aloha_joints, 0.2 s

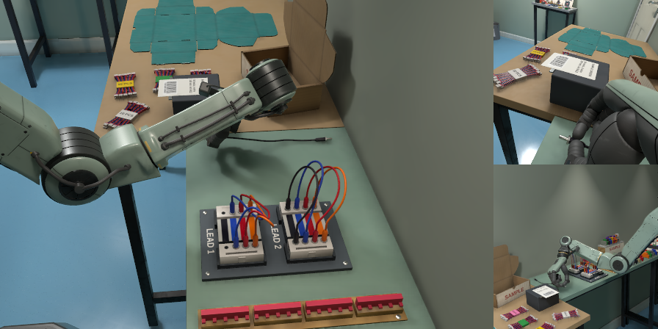R joints -17 30 79 46 -110 -46, 517 294 31, -41 2 -91, 4 100 0, 0, tips 22 45 129, 25 67 131, 8 53 81, -13 50 72. Torso joints 557. Base. Camera 516 -525 633, 8 77 -64, 100 -9 1
[-0.296, 0.515, 1.386, 0.806, -1.915, -0.808, 0.00, 0.022, 0.045, 0.129, 0.025, 0.067, 0.131, 0.008, 0.053, 0.081, -0.013, 0.050, 0.072, 0.557, 0.000, 0.000, 0.000]

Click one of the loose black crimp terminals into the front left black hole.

[-0.296, 0.523, 1.402, 0.802, -1.923, -0.804, 0.00, 0.023, 0.048, 0.128, 0.025, 0.064, 0.129, 0.008, 0.053, 0.081, -0.013, 0.050, 0.073, 0.558, 0.000, 0.000, 0.000]
